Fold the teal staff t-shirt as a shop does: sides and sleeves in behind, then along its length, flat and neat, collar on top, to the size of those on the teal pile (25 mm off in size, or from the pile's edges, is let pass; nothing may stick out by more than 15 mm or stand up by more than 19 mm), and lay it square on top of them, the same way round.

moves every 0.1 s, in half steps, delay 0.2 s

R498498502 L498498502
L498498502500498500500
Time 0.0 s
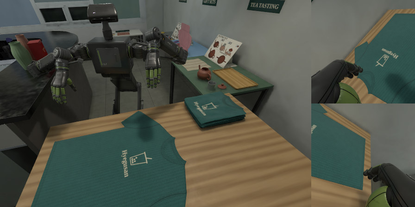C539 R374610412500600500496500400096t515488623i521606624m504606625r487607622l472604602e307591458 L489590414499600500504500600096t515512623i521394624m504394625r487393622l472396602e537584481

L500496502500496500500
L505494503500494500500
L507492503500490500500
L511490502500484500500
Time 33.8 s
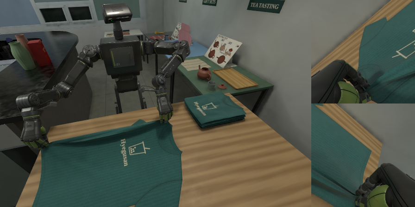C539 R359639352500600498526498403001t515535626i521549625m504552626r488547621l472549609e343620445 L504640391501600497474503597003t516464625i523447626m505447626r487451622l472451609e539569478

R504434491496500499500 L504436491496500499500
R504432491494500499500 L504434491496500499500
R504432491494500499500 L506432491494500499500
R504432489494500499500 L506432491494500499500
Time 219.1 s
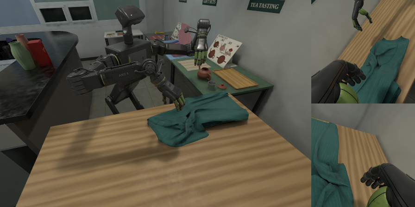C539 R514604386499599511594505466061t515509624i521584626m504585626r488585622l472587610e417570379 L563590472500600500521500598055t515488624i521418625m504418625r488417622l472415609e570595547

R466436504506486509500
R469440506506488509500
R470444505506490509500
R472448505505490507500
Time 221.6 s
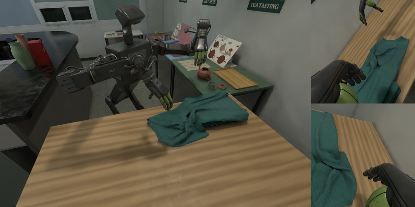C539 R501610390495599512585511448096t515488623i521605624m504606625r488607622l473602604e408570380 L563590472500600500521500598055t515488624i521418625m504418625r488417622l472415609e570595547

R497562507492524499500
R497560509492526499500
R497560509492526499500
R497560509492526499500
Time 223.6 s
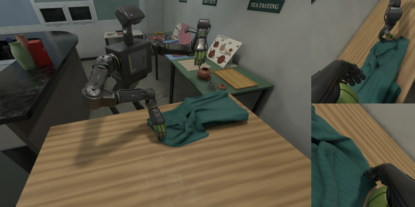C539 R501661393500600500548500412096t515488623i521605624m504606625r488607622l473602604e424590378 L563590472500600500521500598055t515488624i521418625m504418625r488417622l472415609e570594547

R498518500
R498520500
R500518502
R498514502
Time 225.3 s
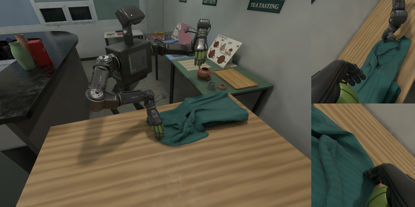C539 R497667397500600499540499408096t515488623i521605624m504608626r488607622l473602604e426594379 L563590472500600500521500598055t515488624i521418625m504418625r488417622l472415609e570595547

R477502520500512502500m499497500
R479502520500510502500
R481500520502510502500
R481500520502510500500m500498501e509504503
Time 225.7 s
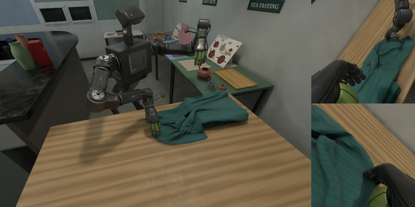C539 R493667401500600499533499406096t515488623i521605624m504606625r488607622l473602604e427596379 L563590472500600500521500598055t515488624i521418625m504418625r488417622l472415609e570595547

R484502515500508500500e508500501
R486502513500506502500
R488502510502504502500
R491502508
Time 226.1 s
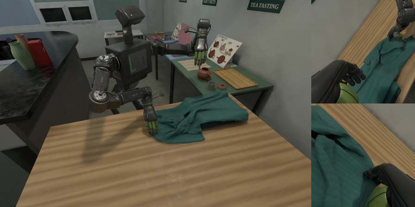C539 R490667404500600499527499404096t515488623i521605624m504606625r488607622l473602603e429597379 L563590472500600500521500598055t515488624i521418625m504418625r488417622l472415609e570594547

hold
hold
hold
R496484503t500503501i500497501m499494501r500496500l499496502
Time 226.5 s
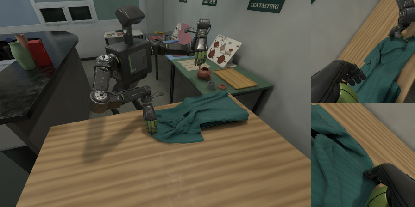C539 R489667405500600499526499403096t515488623i521605624m504607625r488607622l473602603e429597380 L563590472500600500521500598055t515488624i521418625m504418625r488417622l472415609e570594547

R498464502t500511501i500488501m500487500r500488500l500489505
R502452500t500511501l500489505
R502448498500502500500t500513500i500490499m500489499r500489500l500488502
R505446495t500511500i500491499m500488500r500489500l499489501
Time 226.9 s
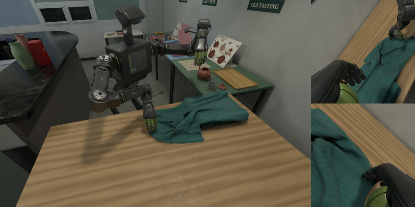C539 R489661406500600500526500403082t515497625i521594626m504595625r488597622l473591609e429594379 L563590472500600500521500598055t515488624i521418625m504418625r488417622l472415609e570594547

R509448494t500512500i500489500m500488500r500489500l499497500e502470498
R519450493t500512500i500488500m500488500r500489500l500497500e510468500
R529448491500502500500t500513499i500494500m500498500l500500499e516468499
R538448487500504500500t500502500i500496500m500496500l500497500
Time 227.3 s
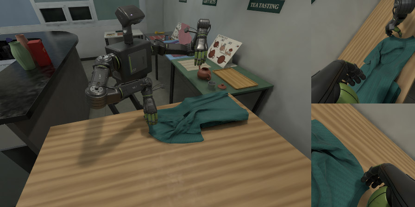C539 R492649404500600500525500403055t515511624i521581625m504581625r488583622l472583610e429588379 L563590472500600500521500598055t515488624i521418625m504418625r488417622l472415609e570594547

R547448481500504500500t500502500i500497500r500497500l500499500
R559450477500504500500t501513498i500491499m500493499
R565456476500506500500t500505500i500498500m500499500
R570462473500506498500t500497500i500502500
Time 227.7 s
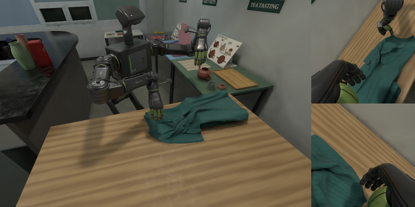C539 R503639400499600500522500402041t515519624i521575625m504577625r488578622l472580609e436582380 L563590472500600500521500598055t515488624i521418625m504418625r488417622l472415609e570595547

R570472471500506498500t499492501e550482517
R568484472500506500500
R566492470500506498500
R567500468500506498500
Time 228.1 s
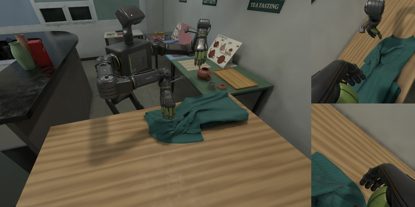C539 R519632394499600500517500402045t515517624i521577625m504577625r488578622l472580609e446579384 L563590472500600500521500598055t515488624i521418625m504418625r488417622l472415609e570594547

R571502465500508498500
R573506465500508498500
R569508465498506498500e557504534
R561510469498504498500
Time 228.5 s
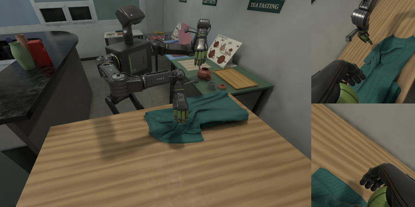C539 R535633387500600501512501401045t515517624i521577625m504577625r488578622l472580609e458581389 L563590472500600500521500598055t515488624i521418625m504418625r488417622l472415609e570594547

R554510470500504498500
R542514474
R531516480498502498500
R522522486
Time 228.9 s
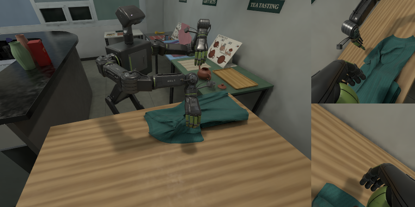C539 R548636380500600501509501400045t515517624i521577625m504577625r488578622l472580609e468583397 L563590472500600500521500598055t515488624i521418625m504418625r488417622l472415609e570594547

R514532489
R508538490
R503538493
R500522498
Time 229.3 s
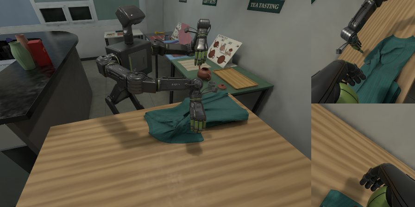C539 R552643378500600500508500400045t515517624i521577625m504577625r488578622l472580609e473587400 L563590472500600500521500598055t515488624i521418625m504418625r488417622l472415609e570594547

R498506500
hold
R496498501
hold
R498504498
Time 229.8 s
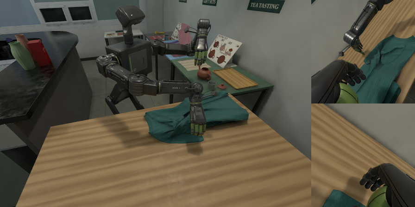C539 R553646377500600500508500400045t515517624i521577625m504577625r488578622l472580609e473589401 L563590472500600500521500598055t515488624i521418625m504418625r488417622l472415609e570594547

R500510498
R502520500
R502530500
R502538500
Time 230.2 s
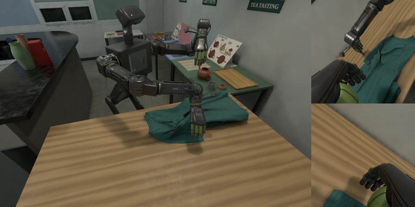C539 R553649377500600500508500400045t515517624i521577625m504577625r488578622l472580609e474590402 L563590472500600500521500598055t515488624i521418625m504418625r488417622l472415609e570594547

R504542499e513520518
R504544499e518520521
R504542499500500500500
R504540499
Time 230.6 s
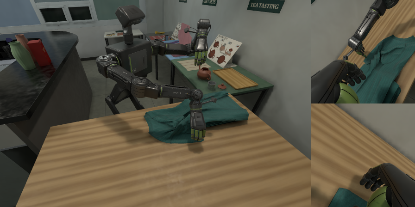C539 R555658377500600500508500400045t515517624i521577625m504577625r488578622l472580609e476595405 L563590472500600500521500598055t515488624i521418625m504418625r488417622l472415609e570594547

R502534500
R500522498
R500514498
R498506500
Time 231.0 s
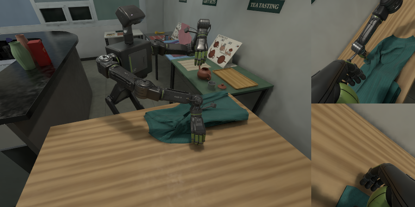C539 R556666377500600500508500400045t515517624i521577625m504577625r488578622l472580609e478600409 L563590472500600500521500598055t515488624i521418625m504418625r488417622l472415609e570594547

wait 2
Rt502500500
Rt501506500i500496500m500495500r500495500l500496500
hold
R496502501t501505500i500496500m500495500r500494500l500496500e501512504
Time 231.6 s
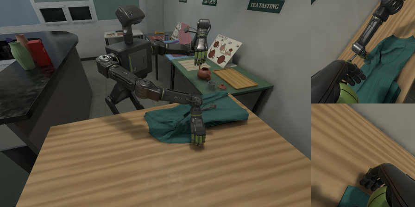C539 R556666376500600500508500400046t514516624i521577625m504577625r488578622l472580609e479600410 L563590472500600500521500598055t515488624i521418625m504418625r488417622l472415609e570594547

Rt501505500i500496500m500495500r500494500l500496500
Rt501504500i500496500m500495500r500494500l500495500
Ri500496500m500495500r500494500l500495500
Rt501505500i500496500m500495500r500494500l500495500
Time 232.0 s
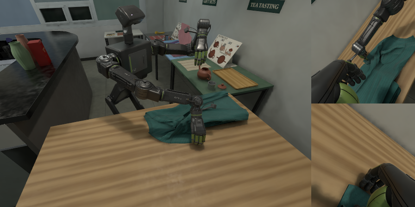C539 R556666377500600500508500400036t514519624i521571625m504570625r488570622l472574609e479601410 L563590472500600500521500598055t515488624i521418625m504418625r488417622l472415609e570594547

Rt501505500i500496500m500495500r500494500l500495500
Rt501506500i500496500m500495500r500494500l500495500
Rt501506500i500496500m500495500r500494500l500495500
Rt501507500i500496500m500495500r500494500l500494500
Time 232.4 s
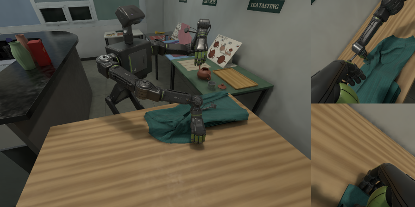C539 R556666377500600500508500400028t514522625i521566625m504564625r488562622l472568609e479601410 L563590473500600500521500598055t515488624i521418625m504418625r488417622l472415609e570594547

Rt501507500i500496500m500495500r500494500l500494500
Rt500507500i500496500m500495500r500494499l500494500
Rt500508499i500496500m500495500r500494499l500494500
Rt500508499i500496500m500495500r500494500l500494500
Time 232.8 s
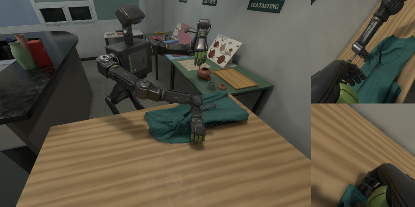C539 R556666377500600500508500400017t515527625i521561625m504557625r488555622l472560609e479601410 L563590473500600500521500598055t515488624i521418625m504418625r488417622l472415609e570594547

Rt501507500i500495500m500495500l501494500
Rt501506500i500495500m500495500r500497500l501494500
Rt501507500i500495500m500494500l500495500
Ri500495500
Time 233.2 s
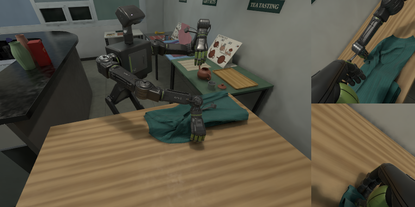C539 R556666377500600500508500400006t514533625i521556625m504551626r488548622l472553610e479601410 L563590472500600500521500598055t515488624i521418625m504418625r488417622l472415609e570594547

Rt500503499i500494499
Ri500494499
Rt502518495i499493498m501495497
Rt503531488i499488494m501492495
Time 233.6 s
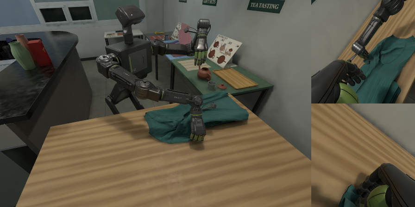C539 R556666376500600500508500400001t514533626i521550626m504549627r488547622l472549610e479601410 L563590472500600500521500598055t515488624i521418625m504418625r488417622l472415609e570594547

Rt505540481i498484491m501489493
hold
Ri497484492
hold
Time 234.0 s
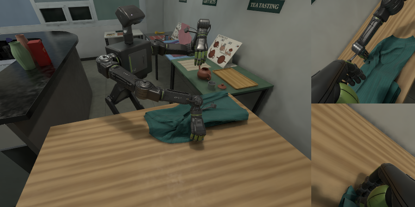C539 R556666377500600500508500400000t515536625i522549625m504549626r488547622l472549610e479601410 L563590473500600500521500598055t515488624i521418625m504418625r488417622l472415609e570594547

R496494499502498500500
R496482499502496500500
R493472497504494499500t505536482
R493464497504492501500
R491460494506490501500
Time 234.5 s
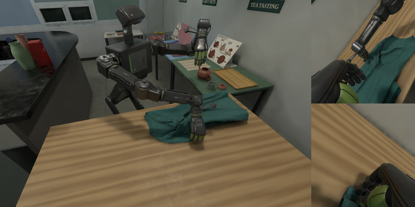C539 R556664376500600501511501401000t514537625i521550625m505550627r488547622l472549610e477599407 L563590472500600500521500598055t515488624i521418625m504418625r488417622l472415609e570594547

R491460494508488501500
R488464488508486501500
R485466486508482501500
R478466482509480503500
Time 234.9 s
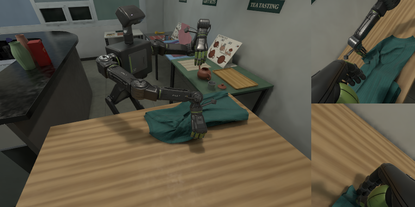C539 R555656375499600506519506402000t515537625i521550625m505550627r488547622l472549610e473595402 L563590472500600500521500598055t515488624i521418625m504418625r488417622l472415609e570594547

R474468478511476502500
R471468475511474502500
R468470471511474504500
R470474471511476504500
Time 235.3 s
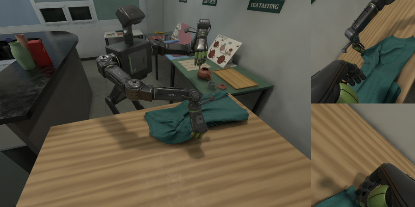C539 R550650371495599513534513407000t515537625i521551625m505550627r488547622l472549610e466592395 L563590472500600500521500598055t515488624i521418625m504418625r488417622l472415609e570594547

R472478470511478504500
R473480472509478504500
R475480472509478504500
R476484470507480505500
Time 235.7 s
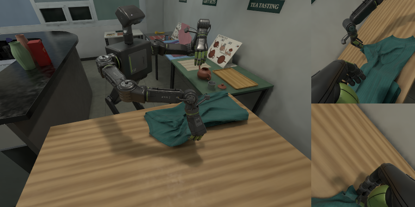C539 R544644365489598519550522416000t515537625i521551625m505550627r488547622l472549610e461590391 L563590472500600500521500598055t515488624i521418625m504418625r488417622l472415609e570594547

R479486471507482505500
R479488473507484507500
R481490475507486505500
R484492477505486505500
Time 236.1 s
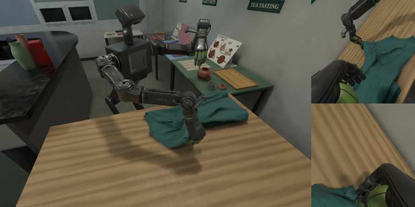C539 R540641358482596523560529426000t515538625i521551625m505550627r488547622l472549610e461589391 L563590472500600500521500598055t515488624i521418625m504418625r488417622l472415609e570594547

R486494478503488506500
R490494488502494502500
R493496497500498500500
hold
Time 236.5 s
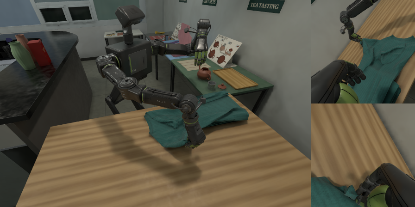C539 R537640353476594524566534433000t515538625i521551625m505550626r488547622l472549610e465588394 L563590472500600500521500598055t515488624i521418625m504418625r488417622l472415609e570594547

hold
hold
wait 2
R494498503
hold
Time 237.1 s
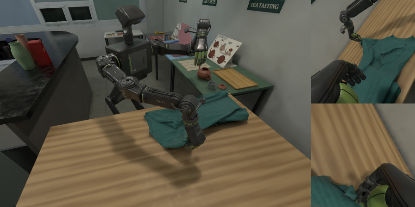C539 R537640353476594524566534433000t515538625i521551625m505550626r488547622l472549610e465588394 L563590472500600500521500598055t515488624i521418625m504418625r488417622l472415609e570594547

hold
hold
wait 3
L487506486500502500500t500495500i500505500m500505500r500505500l500505500
L477514474500504500500
